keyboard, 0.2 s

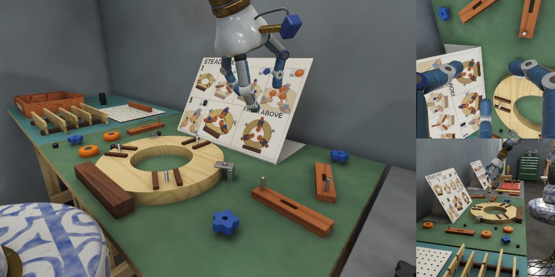R 91 68 432, 36 88 32, -90 41 -12, 65, tips 0 -41 147, 36 20 147, -35 20 147. Base. Camera 279, 0 35 94, 100 1 0

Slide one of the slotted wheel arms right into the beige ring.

> d5 r9
